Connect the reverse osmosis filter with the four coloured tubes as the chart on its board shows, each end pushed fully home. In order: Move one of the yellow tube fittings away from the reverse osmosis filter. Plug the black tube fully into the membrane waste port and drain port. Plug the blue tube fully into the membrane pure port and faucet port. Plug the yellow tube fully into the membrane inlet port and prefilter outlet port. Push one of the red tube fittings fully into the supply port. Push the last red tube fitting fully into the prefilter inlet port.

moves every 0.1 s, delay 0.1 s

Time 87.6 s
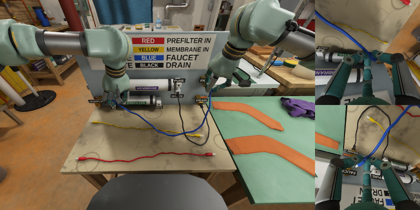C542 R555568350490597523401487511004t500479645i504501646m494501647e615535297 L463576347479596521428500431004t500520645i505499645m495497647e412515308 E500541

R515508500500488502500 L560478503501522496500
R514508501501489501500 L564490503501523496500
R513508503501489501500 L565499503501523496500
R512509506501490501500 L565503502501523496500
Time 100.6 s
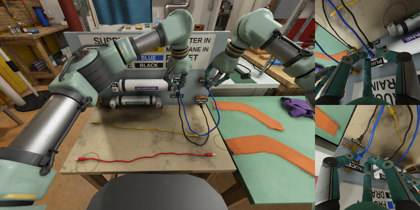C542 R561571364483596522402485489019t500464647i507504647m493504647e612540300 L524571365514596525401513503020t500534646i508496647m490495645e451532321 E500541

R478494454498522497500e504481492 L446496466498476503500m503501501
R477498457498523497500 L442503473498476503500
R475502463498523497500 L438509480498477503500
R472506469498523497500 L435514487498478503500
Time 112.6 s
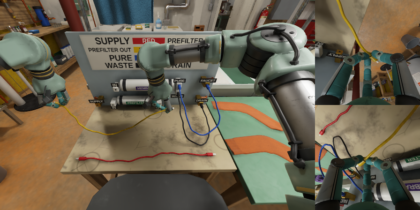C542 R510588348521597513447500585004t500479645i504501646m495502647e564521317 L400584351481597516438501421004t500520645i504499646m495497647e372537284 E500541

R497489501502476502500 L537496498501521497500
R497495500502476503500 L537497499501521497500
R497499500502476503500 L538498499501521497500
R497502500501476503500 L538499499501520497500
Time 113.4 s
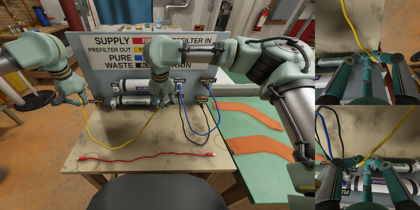C542 R506586349505597524410494543004t500479645i504501646m495502647e572531318 L425584350497597523409507459004t500520645i504499646m495497647e376539290 E500541

R498507502502476503500 L538500501501520497500
R498509504502476503500 L536500502501520497500
R498513506502476503500 L534500503501519497500
R498519510501477502500 L530500505501518497500
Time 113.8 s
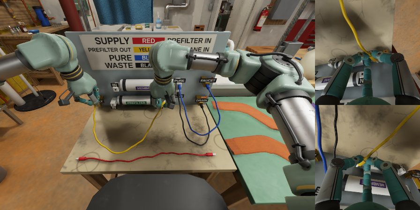C542 R505589351494597525402490515004t500479645i504501646m495502647e577542320 L438584351506597524402511482004t500520645i504499646m495497647e380541295 E500541

R498526514501479502500 L527501507501516498500
R499533518501483502500 L522502511501515498500
R500537521501488502500 L517503516501513498500
R501536521501492501500 L511503520500510498500
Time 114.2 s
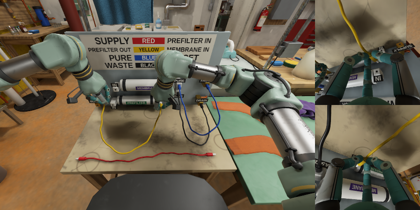C542 R504598356486596524401488492004t500479645i504501646m495502647e578555320 L446585354513597523401513500004t500520645i504499646m495497647e384544300 E500541

R501533519501495501500 L506503523500508499500
R500527516501496500500 L502503521500505500500
R500522513501497500500 L500503519501504500500e511512511
R500516509 L500501514501503500500
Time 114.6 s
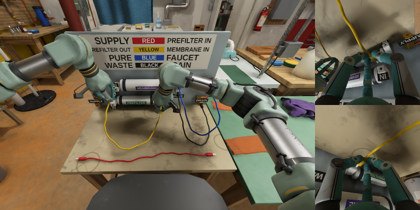C542 R504610362484596524402487485004t500479645i504501646m495502647e576565320 L448587361516596521401514509004t500520645i504499646m495497647e388546303 E500541

R501512506500498501500 L500501510
R501506504e497512499 L501499506
Re498509499
hold
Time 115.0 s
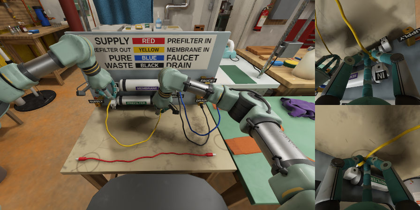C542 R504614365483596523402487483004t500479645i504501646m495502647e576569320 L448588365517596521402515512004t500520645i504499646m495497647e390548305 E500541

hold
hold
L500499499500501500500
hold
hold
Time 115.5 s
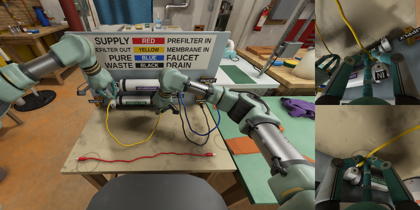C542 R504614365483596523402487483004t500479645i504501646m495502647e576569320 L448588365517596521402515512004t500520645i504499646m495497647e390548305 E500541

hold
R500497500 L504496500500499500500
R498495502501499500500 L507494502499498500500
R498494504 L508493504499497500500
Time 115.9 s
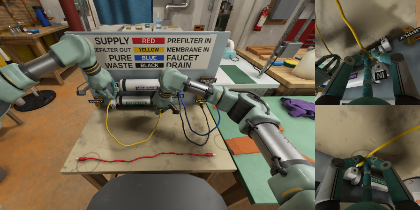C542 R503614366483596523402487483004t500479645i504501646m495502647e575569320 L449587365517596521402515512004t500520645i504499646m495497647e390548305 E500541

R499495505 L506494505
R500496506 L503496505
R500497505 L502497505
R500498505 L502498505
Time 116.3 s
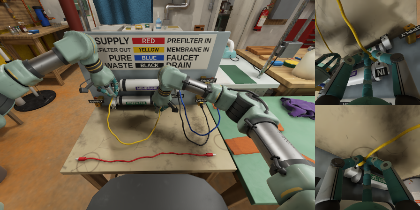C542 R503613368483596524403487482004t500479645i504501646m495502647e574568320 L450586367516597520402515510004t500520645i504499646m495497647e392547307 E500541

R500499505 L501498505
R500499506 L501498506
R501499507 L501498506
R501498507 L501498507
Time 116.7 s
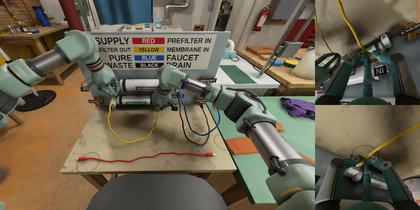C542 R503613370483596524403487482004t500480645i504501646m495502647e573568320 L450586370517596520402515510004t500520645i504499646m495497647e394547308 E500541

R501498508 L501499507
R501498509t500533478i460478454m541477451 L501499508t500468480i462521457m540523454
R502499509t500537474i458477447m544476444 L500500509t500465476i459522450m543525447
R502500508t500540469i456476439m545475436 Lt500462471i457523442m545526439
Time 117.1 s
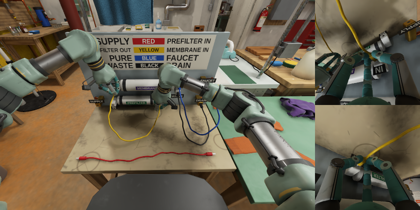C542 R503612373483596523403487482004t500480645i504501646m495502647e571568322 L450586373517597520402515510004t500520645i504499646m495497647e396547310 E500541

Rt500539470 Lt500460469i456524439m545526435
Lt500461470
hold
L501499503
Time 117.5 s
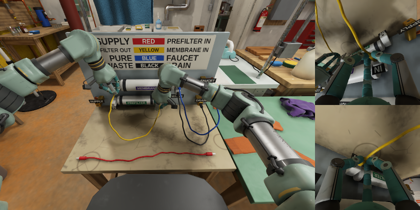C541 R503613373483596523403487482003t500481644i504502646m495502647e571568322 L450586373517597520402515510003t500519644i504499646m495497647e396547311 E500541

hold
hold
Rt500537472
hold
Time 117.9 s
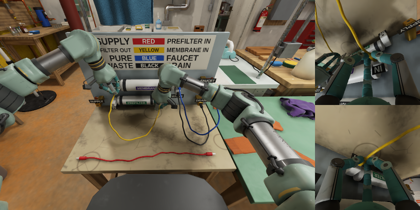C541 R503613373483596523403487482003t500482644i504502646m495503647e571568322 L450586373517597520402515509003t500519644i504499646m495497647e396547311 E500541

hold
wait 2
R502499506 L500500505
R503499509 L500500507
R503499511 L500500510
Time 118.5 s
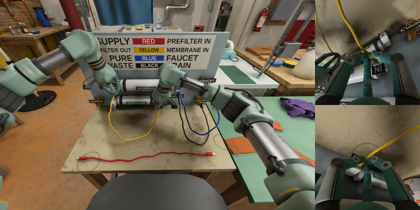C541 R503613373483596523403487482003t500482644i504502646m495503647e571568322 L450586373517597520402515509003t500519644i504499646m496497647e396548311 E500541

R504499513 L500500512
R504500514 L500501513t500462471
R504501515t500534475i456476441m544475439 L500501514
R503501515i455476440m543475438
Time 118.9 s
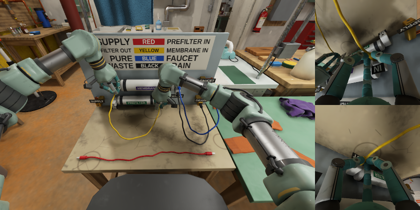C541 R503612376483596523403486482001t500484642i506502646m497502646e570568324 L450586376517597520402515509003t500518644i505498646m496497647e398548314 E500541

Rt500534475 L501502513t500464473m543526437
Ri454476438m542474438 L502503509t500466475m542526438
Ri454476437 Lt500466474i453523437m542526437
hold
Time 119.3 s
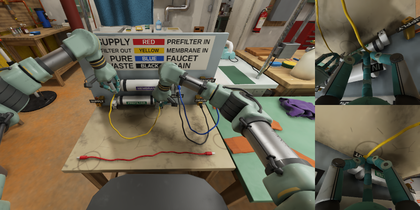C541 R503612377483596523402487483001t500485641i507501647m498503646e569568324 L450586377516597520401515509001t500516642i507500647m498497646e398548314 E500541

hold
hold
R502504511
hold
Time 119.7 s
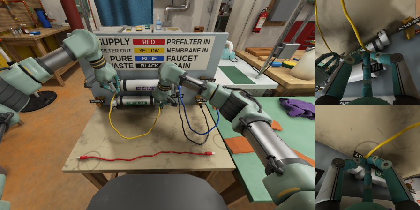C541 R503612377483596523402487483001t500485641i507501647m498503646e569568324 L450586377516597520401515509001t500516642i507500647m499497646e398548314 E500541

R502504509 L502503508
R501504506 L502503505
R501504502 L502503502
R501504500 L502502499
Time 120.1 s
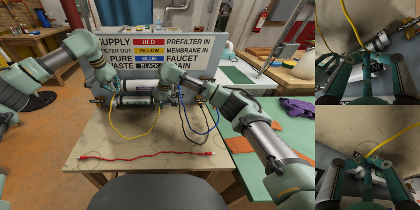C541 R503612376483596523402487482001t500486641i507501647m498503646e570568324 L450586376516597520401515509001t500516642i507500647m498497646e398547313 E500541

R501504498 L502502497
R501503497 L502502496
R501503497
R501503497
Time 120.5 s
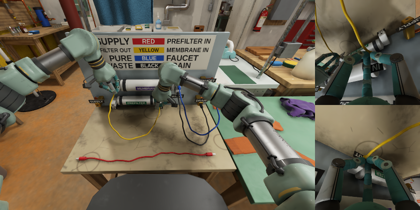C542 R503611374483596524402487482001t500486641i507501647m498503646e571567321 L450586374516596521401515509001t500516642i507500647m498497646e396547310 E500541

hold
hold
hold
hold
Lt500496495i475510480m521514480
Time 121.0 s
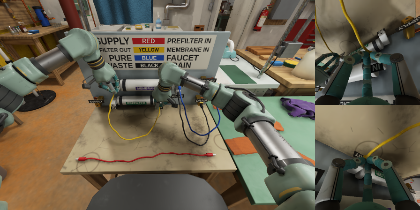C542 R503611374483595525402487482000t500486641i507501647m498503646e571567321 L450585373516596521402515509001t500516642i507500647m498497646e396547309 E500541

Lt500524499i500496500m495499500
Lt500522498
Lt500525499
Lt500509503m500498500
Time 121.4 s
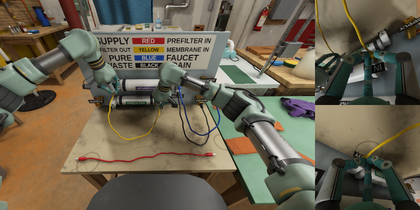C542 R503611374483595525402487482000t500486641i507502647m498503646e571567321 L450586373516596521402515510017t500535641i507499646m493497647e396547309 E500541

Lt500499505i500498500
Lt500494505
Lt500495503
hold
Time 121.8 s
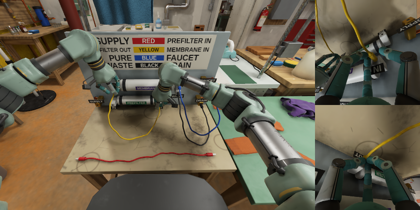C542 R503611374483595525402487482000t500486641i507502647m498503646e571567321 L450586373517596520402515510020t500537645i507496647m493496647e396547309 E500541

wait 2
Rt500517488i461480460m534478460
Rt500487499i493499496m503497496
Rt500478498i500502500m495501500
Rt500478498i500504500
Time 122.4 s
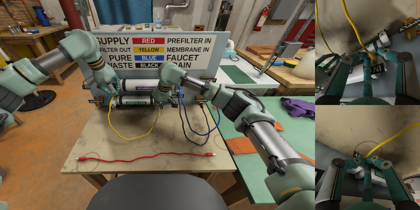C542 R503612373482595524403487482003t500483639i506499646m496500646e571568321 L450586373517596520402515510019t500536646i507496647m493496647e396547309 E500541

Rt500482503
Rt500495505
Rt500501506
Rt500504504m501500500
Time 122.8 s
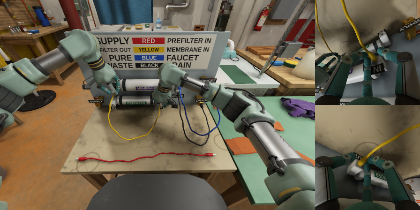C542 R503612373483596524403487482021t500462643i507504647m492504647e571568321 L450586373517596520402515510019t500536646i507496647m493495647e396547309 E500541

Rm502500500
hold
Rt500500501m501500500
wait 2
R502487494 L499485493
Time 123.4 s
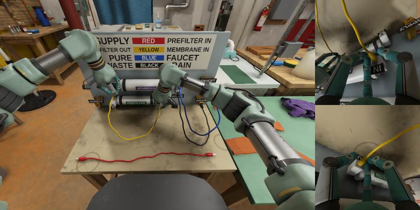C542 R503612373483596524403487482019t500465646i507504647m493504647e571568321 L450586373517596520402515510019t500536646i507496647m493495647e396547309 E500541

R504476487 L498473485500499500500
R505466475 L495466471500493501500
R505465463 L493470457499487502500
R504469452500500499500 L491479448499481503500
